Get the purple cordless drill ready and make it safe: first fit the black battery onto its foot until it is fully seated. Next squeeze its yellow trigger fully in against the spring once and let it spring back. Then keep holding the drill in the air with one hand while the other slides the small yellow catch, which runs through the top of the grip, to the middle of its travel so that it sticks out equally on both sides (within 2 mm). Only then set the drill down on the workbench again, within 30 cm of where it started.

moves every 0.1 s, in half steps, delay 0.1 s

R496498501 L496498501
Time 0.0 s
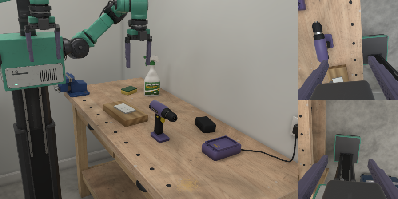C521 R409564508500600500413500450080e338523496 L490578548500600500413500450080e459530615

E490499
E466498
E438496
E423494
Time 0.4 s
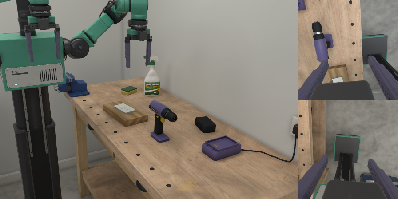C521 R409564508500600500413500450080e338523496 L490578548500600500413500450080e459530615

E432495
E457497
hold
hold
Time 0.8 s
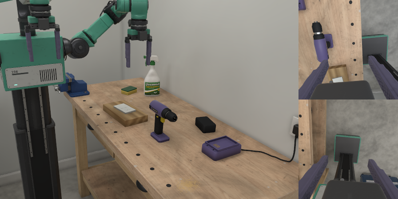C521 R409564508500600500413500450080e338523496 L490578548500600500413500450080e459530615

hold
hold
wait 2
R496502501 L496500501
R496512501e500514500 L496512501e500512498
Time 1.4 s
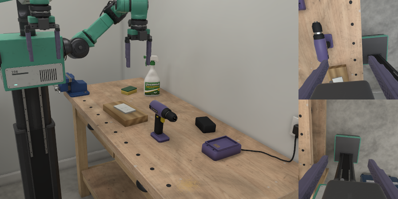C521 R409564508500600500413500450080e338523496 L490578548500600500413500450080e459530615

R496528501e500532500 L496528501e500530498
R496542501e500544500 L498542500e502544500
R498552500e499546496 L498550500e502548502
R498552500e499546496 L496550501e502546502
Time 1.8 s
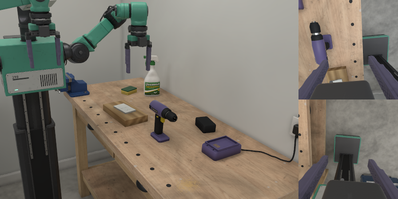C521 R409573508500600500413500450080e338531496 L490587548500600500413500450080e460538615

R496544501e500544498 L496542501e500542500
R496540501e500542500 L496540503e500542498
R496536503e502542502 L496536503e500540498
R496526503e503540504 L496526501e497538496
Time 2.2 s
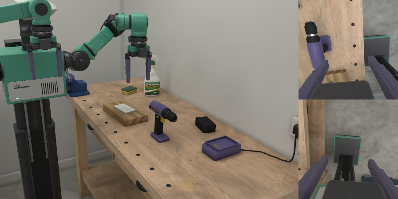C521 R409581508500600500413500450080e338538496 L490595548500600500413500450080e460545616

R496512501 L496512501
hold
hold
hold
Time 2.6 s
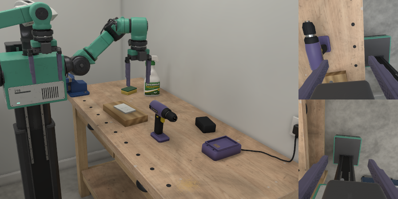C521 R409584508500600500413500450080e338543496 L489598548500600500413500450080e459550615

hold
L519504515501502494493
L545510533502504487481
L568516549503508481500
L584520560504510477489e497520527
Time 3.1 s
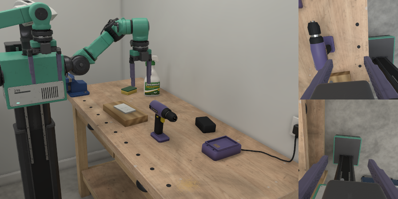C521 R409584508500600500413500450080e338543496 L494599551504600501413504451061e460552617

L591522565506510475500e493516528
L593522564507510472492e491514526
L591524563507510472500e488510523
L591526563505510473491
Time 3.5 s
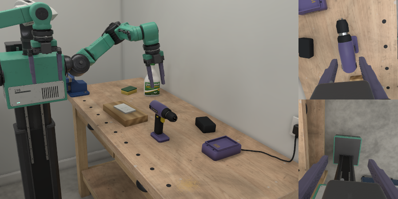C521 R409584508500600500413500450080e338543496 L513604564520598502411520458042e459556623

L588532561505508473500
L584538560506508475492
L582542558506510475500
L579546557506508475492
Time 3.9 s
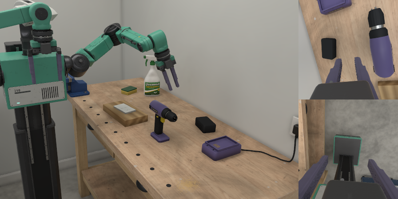C521 R409584508500600500413500450080e338543496 L532611577538593504414536465025e457558627

L574550551504508477500
L570556548504508479494
L568560549504508479500
L565564545504508479497
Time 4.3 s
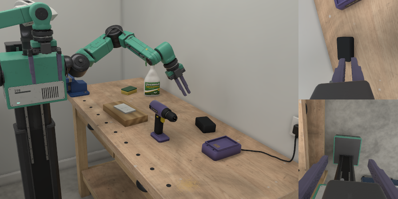C521 R409584508500600500413500450080e338543496 L551624589553585504419552472011e458562628

L563564545502506479500
L563564543503506481500
L563564543503508481500
L561562544503506481494
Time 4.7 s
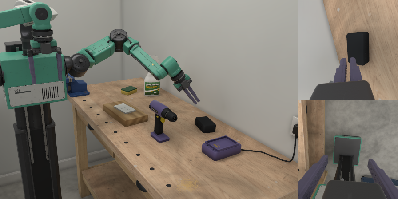C521 R409584508500600500413500450080e338543496 L565638598564577503425563477006e463569627

L549552536503506483500
L535538526504504487500
L519518515501502492500
hold
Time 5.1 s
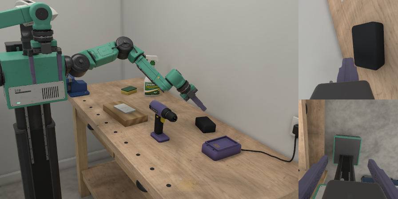C521 R409584508500600500413500450080e338543496 L574648604571571502431570481000e467575625

L496496503
hold
L500498502
L509508502
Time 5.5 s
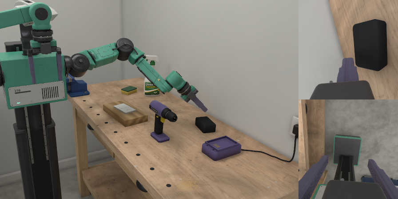C521 R409584508500600500413500450080e338543496 L575649605572570501432571481000e467576625

L518518501
L529528501
L537536503
L541540503
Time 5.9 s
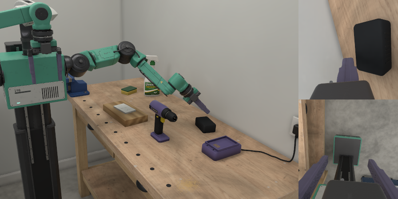C521 R409584508500600500413500450080e338543496 L581654605572570501432570481000e472584620

L537538501500498500500
L514528499498496502500
L487516496497494505500
L471506497492490512500
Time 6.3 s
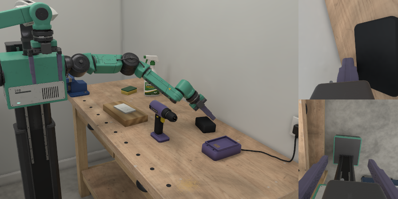C521 R409584508500600500413500450080e338543496 L587662605570571502431569479000e474592615

R494498503 L461504497487486519500
L458504493484484521500
L460502491484484521500
L460502491484484521500
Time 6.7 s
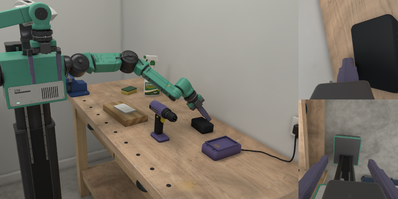C521 R409584508500600500413500450080e338543496 L579663604561580501425557466000e474589617

L459500489483484519500
L461500489481484518500
L461500487481484516500
L461500487481482516500
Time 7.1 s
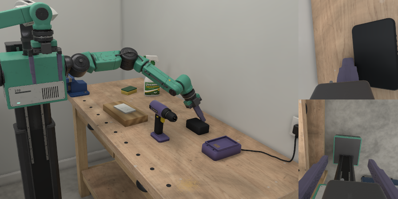C521 R409584508500600500413500450080e338543496 L572663602549587496424541450000e472585619

L463496486481484516500
L474476489483488517500
L478456492487492519524
L469446496489496518500
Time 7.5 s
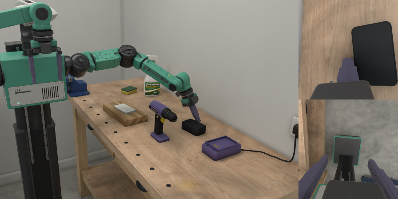C521 R409584508500600500413500450080e338543496 L565661599539592490426524438000e472583620

L455446500489498520540
L443452502490500522538
L437460501492500522540
L443470502493500518500
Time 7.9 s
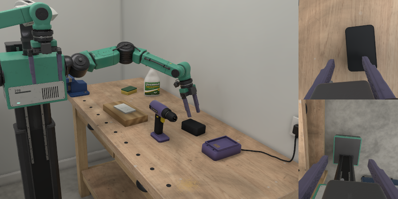C521 R409584508500600500413500450080e338543496 L556650599525595483424509435074e468578624

L456478502495500515500
L474488501
hold
hold
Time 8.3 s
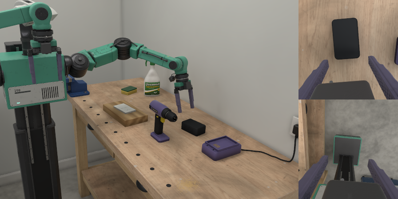C521 R409584508500600500413500450080e338543496 L549647599517597480424500435080e466575626

hold
hold
hold
L496496501
L494496501
